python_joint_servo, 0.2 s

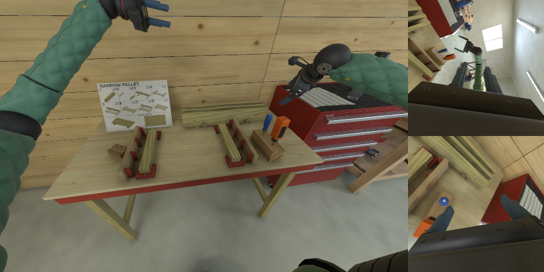R joints 89 84 -72 124 -109 75 -10, 697 -495 300, 65 -4 -76, 59 -60 54, 108. L joints 85 32 -49 87 -41 68 18, 793 17 568, -22 -96 -17, -51 -4 86, 38. Torso joints 598. Base. Head -9 39. Camera 147 -17 548, 76 -12 -64, -16 -99 0
right.servo_j([1.557, 1.459, -1.262, 2.164, -1.909, 1.306, -0.180])
right.gripper.move(0.108)
left.servo_j([1.478, 0.553, -0.851, 1.513, -0.721, 1.193, 0.315])
left.gripper.move(0.038)
torso.move(0.598)
base.move(0.000, 0.000, 0.000)
head.move(-0.156, 0.681)

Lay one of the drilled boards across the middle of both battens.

right.servo_j([1.592, 1.462, -1.309, 2.170, -1.919, 1.296, -0.174])
left.servo_j([1.491, 0.478, -1.012, 1.466, -0.874, 1.166, 0.072])
torso.move(0.604)
